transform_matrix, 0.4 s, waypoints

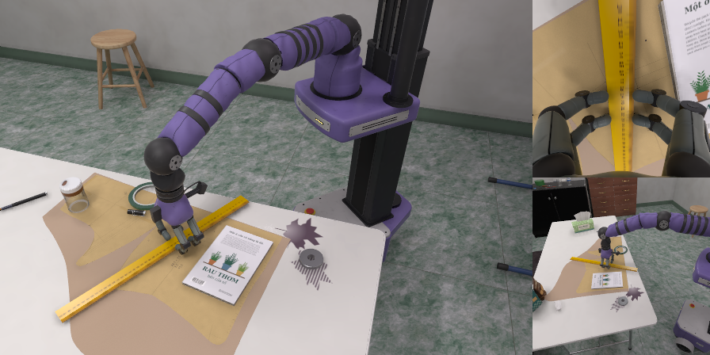R 686 288 4, 0 0 -100, -29 96 0, 29, tips 18 -23 130, 18 22 130, -18 22 131, -18 -22 131. Camera 813 1013 773, -34 -69 -63, -89 45 -1
matrix: -0.957 -0.291 0.002 0.686 -0.291 0.957 -0.001 0.288 -0.002 -0.001 -1.000 0.004; gripper: 0.029; thumb: 0.018 -0.023 0.130; index: 0.018 0.022 0.130; middle: -0.018 0.022 0.131; ring: -0.018 -0.022 0.131

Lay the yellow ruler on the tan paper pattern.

matrix: -0.957 -0.291 0.003 0.686 -0.291 0.957 0.000 0.288 -0.003 -0.001 -1.000 -0.001; gripper: 0.014; thumb: 0.018 -0.019 0.129; index: 0.018 0.015 0.127; middle: -0.018 0.014 0.128; ring: -0.018 -0.014 0.128
